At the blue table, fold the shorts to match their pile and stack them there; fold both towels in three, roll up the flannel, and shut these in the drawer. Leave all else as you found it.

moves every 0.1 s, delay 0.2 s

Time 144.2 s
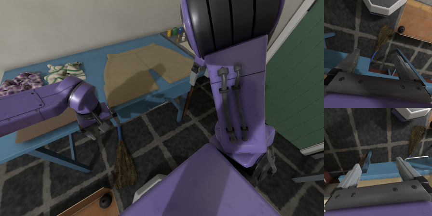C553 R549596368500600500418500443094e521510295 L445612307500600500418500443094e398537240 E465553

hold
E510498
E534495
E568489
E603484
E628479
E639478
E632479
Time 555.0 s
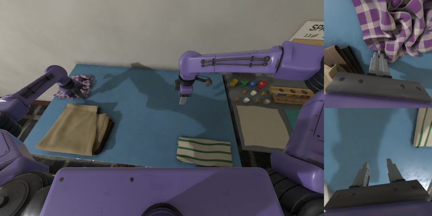C560 R528624336500600500499500400046e596542297 L374659363503600505554494584003e380580280 E500560

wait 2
R501501501500503500500 L506499500499497500500
R502502502500506500500 L511494500499493500500
R504503503500508500500 L516490500499489499500
R505503503500508500500 L519487500499488499500
R506503503 L528490499499489499500
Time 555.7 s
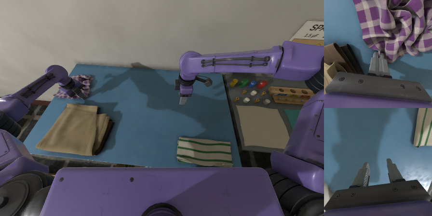C560 R528625336500600500496500400046e597542297 L376659363502600505551495586002e381579280 E500560

R507504505500503500500 L539494500500490500500e500498502
R508505506 L547497501500490500500e501499502
R508506507 L550498502500490500500e504500507
R508505506 L550498502500490500500e506499510
R508505506 L550498501500491500500e507498510
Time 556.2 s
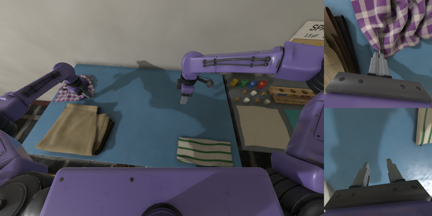C560 R531626338500600500489500401046e598542297 L389655363502600505537495593002e380577280 E500560

R508506506 L550499501500491500500e509499513
R508506507 L550498501500491499500
R508506507 L550499502499492499500
R508505506 L549499502
R507505505 L548500502500496500500
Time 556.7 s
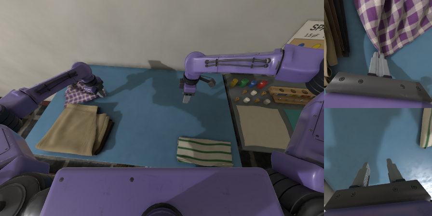C560 R534628341500600500489500401046e599544297 L410654364501600505523495597002e383576284 E500560

R507506504 L548499502500497500500e516502517
R506506504 L547499502500497500500
R506506505 L547500502500497500500
R506506506 L547500502500497500500
R507506506 L548500502500497500500
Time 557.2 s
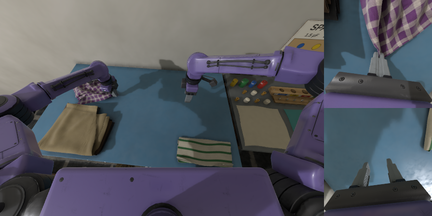C560 R537631343500600500489500401046e600546297 L430654364501600505517495599002e389576291 E500560

R507506505 L548499502500497500500e525501520
R507505505 L547500502e525502518
R506505505 L545500501e524503516
R506505505 L543500500e524502515
R506506505 L542501499
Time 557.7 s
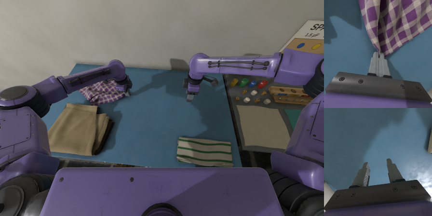C560 R540633345500600500489500401046e601547297 L451653365501600505512495599002e399576300 E500560

R507506505 L541501498500499499500
R507506505 L541501498
R507506505 L541500498
R506506505 L541500498e528503511
R506505505 L541501499e528504509
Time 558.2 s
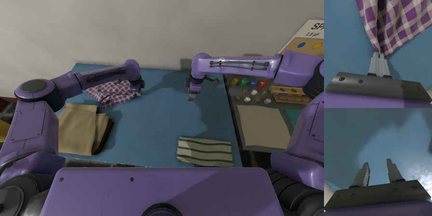C560 R542635347500600500489500401046e602549297 L469653365501600504511495599002e410575306 E500560

R506506505 L541501498e530505509
R506506504e504507500 L539502498e530503508
R505504503e504506500 L528500499e520502506
hold
hold
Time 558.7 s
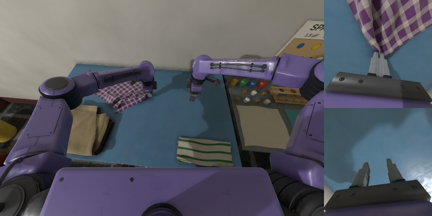C560 R545638350500600500489500401046e602551297 L486655364501600504511496599002e423577310 E500560

hold
hold
hold
hold
hold
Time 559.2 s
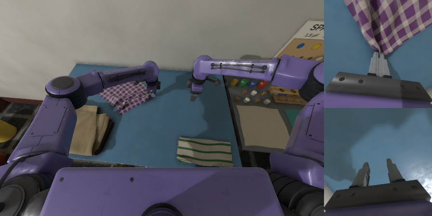C560 R546639350500600500489500401046e603552297 L490654364501600505511495599002e425578310 E500560

L500500500500499501500
R499500500500498500500 L500501500500493501500
R499500501500496500500 L502502500500487501500
R499500502500495501500 L502503500500482500500
R499500502500495501500 L502503501500480500500
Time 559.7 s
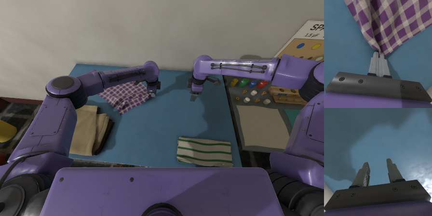C560 R546639350500600500489500401046e603552297 L490655364501600505510495599002e426578311 E500560

R499500501500494500500 L502503501501480500500
R499500501500494500500 L502503500501480500500e504501501
R499500501500494500500 L502503500500480501500
R499500501500494500500 L502503500500480501500
R499500501500494500500 L502503501500480501500
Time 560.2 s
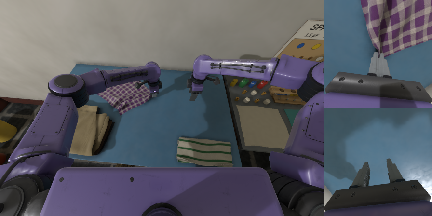C560 R545639351500600500498500400046e602553298 L491656364499600505482495598002e428576311 E500560

R498500502500494500500 L503503500500481500513
R498501502500492500500 L503502498500487500500
R497502503500489500500 L503501495500493500528
R497503504500486500500 L504500494
R496503504501485500500 L504498493500500500529
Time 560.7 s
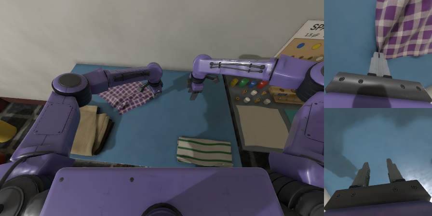C560 R545639351500600500507500400046e602553298 L491657364497600504455495589002e431576312 E500560

R493503504501487500500 L499491493500500500500
R489503503500489500500 L493483494500499500504e486492498
R486502504500490500500 L489476494
R485502504500490500497 L487474495500499500504
R485502504500490500500 L487473495
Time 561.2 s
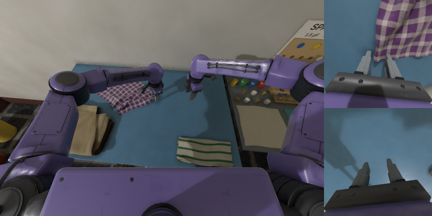C560 R542640353500600500526500403046e600555300 L492655361497600505454494588038e429573311 E500560

R485503504500491500500 L486475494
R478502505501492501500e485506509 L478482489500499500500
R469502506501494501500e479507511 L468491484e465492489
R461501506502495501500e474507513 L460497480500498500500e459496484
R458502506502496500500 L457500479
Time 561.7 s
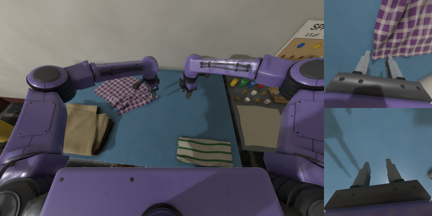C560 R536641355500600500539500408043e595557303 L486644359497600505453494588042e421567310 E500560

R458502507502496501500 L456500479499498500500
R460503507501496501500 L457500479
R461503507501496501500 L458499479e461498475
R460502506502496501500 L458500479500499500500e462502473
R459502506502497501500 L457500478500498500500
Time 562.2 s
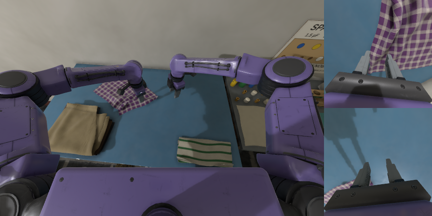C560 R519642358499600502545502411043e582559308 L468643350497600505450494587042e403565302 E500560

R459501506502497501500e467510505 L456500478500498500503
R459502507502496501500 L457500478499498501500
R462502506502496501500 L460500480
R473501505 L472500486
hold
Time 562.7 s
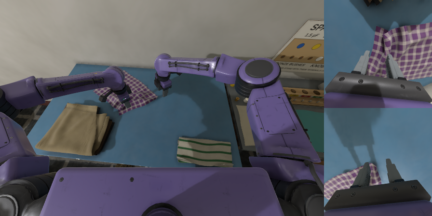C560 R502643361498600504550504413043e568563311 L450643341497600505449494586045e387565289 E500560

R497500501
hold
hold
R498506500 L500505497500500500497
R495511500 L499511493500500499496
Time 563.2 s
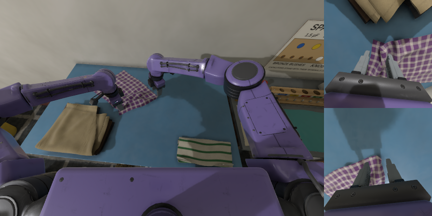C560 R495643362497600505552506415043e561565311 L443643338496600504448494585045e382565284 E500560

R493516500 L499516490
R493517500 L498518490
R493518500500501500500 L499518490
R494517499 L499517491500501500500
R496514500 L499514495
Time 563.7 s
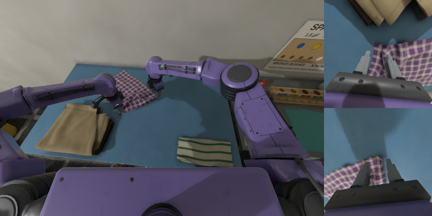C560 R493648362497600505552506415043e558567311 L442648335497600504448495585041e382567283 E500560

R498512499 L498512499e499508500
R500511501e500510499 L498511501
R500510500 L499511502
R500511500 L499510502
R500509500 L499509502
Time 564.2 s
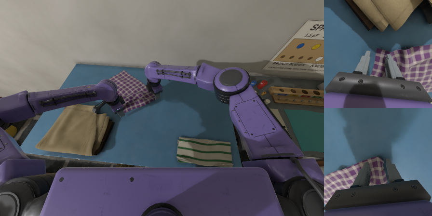C560 R491654362497600505551505414043e556571311 L442654333497600504449495586041e381570282 E500560

R500507500 L499506501
L499504501500500500497
L500501501500500500497
hold
hold
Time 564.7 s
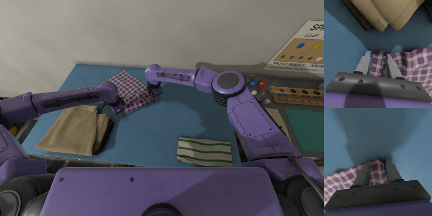C560 R491658362497600505551505414043e555574311 L441658334497600504449495586038e382571283 E500560

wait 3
R500501500 L500501500
L500502500
R500502500 L500503500
L500503500
R500502500 L500503500
R500502500500500500493 L500503500500500500495
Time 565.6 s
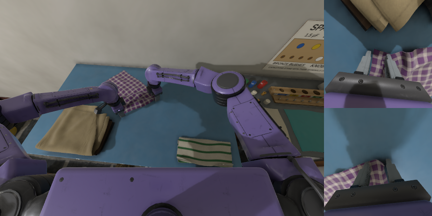C560 R491658362497600505551506414043e555574311 L441658334497600504449495586038e382571283 E500560

R499501502 L499502501
R498501503500500500492 L498502502500500499493
R497501504 L498502503
R497501504500500500490 L498503503499500500490
R497502505500500500490 L497503503499500500490
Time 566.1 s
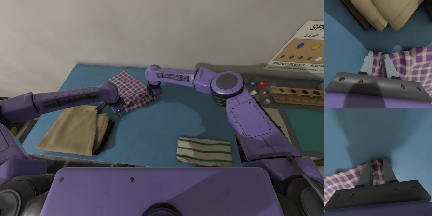C560 R491659363497600505551506414029e554575311 L441658335497600505449494586027e382572284 E500560

R498502505500500500493 L497503502499500500495
R498502504 L497502503
R498502504500500500496 L497503503500500500495
R497503504 L497503504
R497503504 L497503504
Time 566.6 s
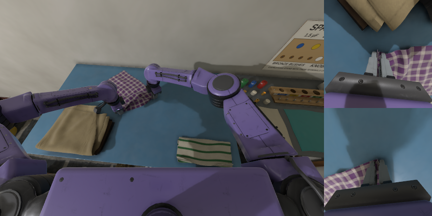C560 R490659364497600505551506414012e552576311 L440658336498600505449495586012e382571284 E500560

R497503504500500500495 L497503504
R498503504 L497503504
hold
hold
R500502501
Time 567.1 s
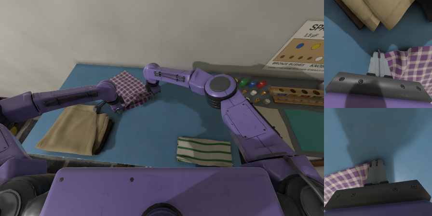C560 R489659366497600505551506414003e550577311 L439658337498600505449494586005e382571284 E500560

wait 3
R501496500499500500500 L500497499499500500500
R501490499 L500492498
R502485497 L501487497499500501495
R503482495499501500500 L502483495
R505479491 L505480491
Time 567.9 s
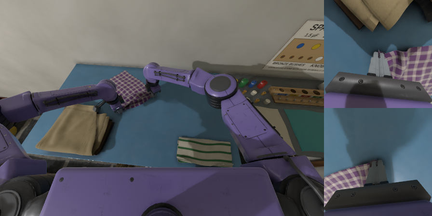C560 R489658366497600504551505414003e550576310 L439657337498600505449495586004e382571283 E500560

R508477489 L507477488
R508476486 L509476486
R509476486e522482501 L509476486
R509476485 L509476486
R509477486 L509477486
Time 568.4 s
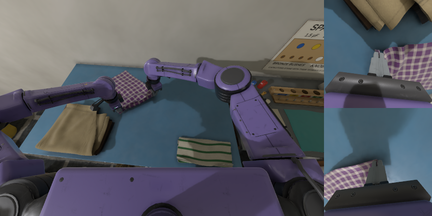C560 R491649362497600504550505414003e557568311 L441649333497600504449495586003e381567281 E500560

R506483490 L506483490
hold
hold
hold
hold
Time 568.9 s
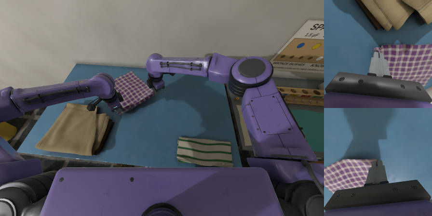C560 R494640357497600504550505414003e563561311 L444640329497600504449495586003e379564279 E500560

hold
hold
R505488498501503500500 L504488503500503500500e500500501
R510477498502505500500 L506477507501506500500e503494503
R514466497502507500500 L509466510502508500500e503490503
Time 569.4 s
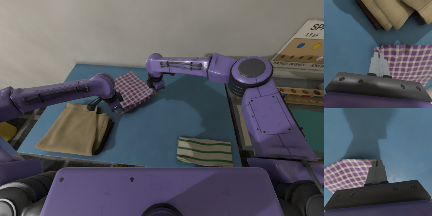C560 R494640357497600504550505414003e563561311 L444640328497600504449495586003e380564279 E500560

R516465496502508501500 L510464510502508501500e505487505
R515464496502508501500 L510464510502508501500
R515464496502508501500 L509465511502508501500
R515465496502508501500 L508465511502508501500
R515464497502508501500 L509464512502509501500
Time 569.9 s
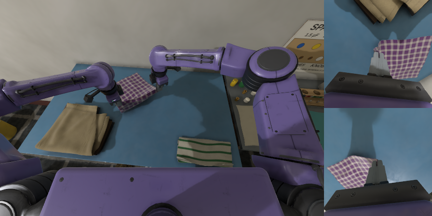C560 R499628356497600507542508410003e570553309 L448628332497600507458493590003e381560281 E500560

R514463501503509501500e514479490 L508463517503510501500
R512461505503510500500e509481491 L507461525504511501500
R510461509504512500500e506482491 L506461531504511501500
R509460510504512500500 L505461533504511501500
R510460510504512501500 L505460533505512500500e514489511
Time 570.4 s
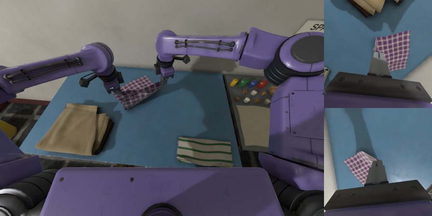C560 R505613355496599512530512405003e577543305 L451612339497599511470489595003e385554284 E500560

R510459510504512501500 L505459533505512500500e514491511
R511459509504512501500 L506459532505512501500e515492512
R510460510505511501500 L505461532505511501500
R507463513505510501500 L504464533505510501500
R504466515506509500500 L502467533506509500500
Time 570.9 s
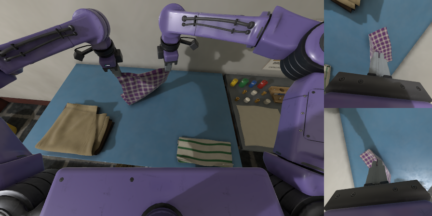C560 R509595360498598518513518403003e578535300 L453595353498599517487483598003e391549289 E500560

R501468517506508500500 L501468533506508500500
R500469518506507500500 L501469533507507500500
R500469519506507500500e488494498 L501468533507507500500
R501469519506507500500e486495499 L501468533507507500500
R501469518506508500500e486495498 L501469533507507500500
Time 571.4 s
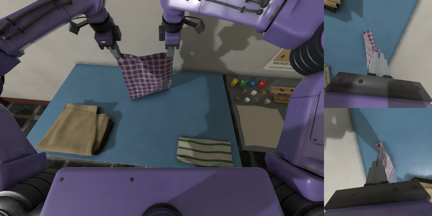C560 R511580366500597526500526403003e575529297 L455581366501597524500476597003e398545293 E500560

R501471517506507500500 L501471531506507500500
R500479512505505500500 L501480522505505500500
R500489506 L500489511
R500497501501501500500
hold
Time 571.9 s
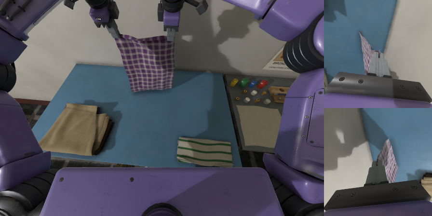C560 R512568373503594533490534406003e569526296 L455568380504595532510467594003e406542297 E500560

hold
hold
hold
hold
hold
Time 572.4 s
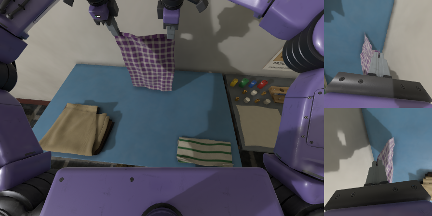C560 R512567374504594534490534407003e569526296 L455567381504594534510466593003e406542297 E500560

hold
hold
hold
hold
R501497512503500499500 L501496511503500500500e505504505
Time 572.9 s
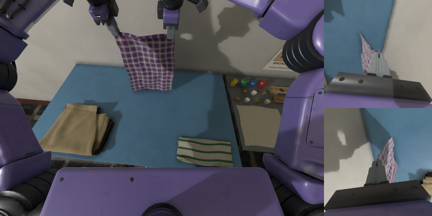C560 R512567374504594534490534407003e569526296 L455568381504594534510466594003e406542297 E500560

R503493523507500499500 L502493522507500499500
R503491533509500499500 L503491532509500499500
R504491536510500499500 L503491535510500499500
R503490535510500499500 L503490534511500499500
R503490532510500499500 L503489532511500499500
